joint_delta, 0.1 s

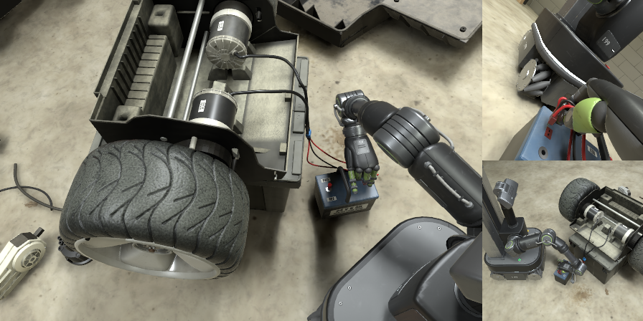R joints 116 -8 -25 80 -146 101 0, 359 -184 143, -29 13 -95, -81 50 31, 0, tips 17 54 110, 19 67 113, 6 50 62, -12 48 56, -37 112 79. Torso joints 26. Camera 172 295 1119, 42 -23 -88, -63 -77 -10

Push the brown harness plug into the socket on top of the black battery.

R476496503467500522526500t500503499i500498500m500500501r500500500l500500500
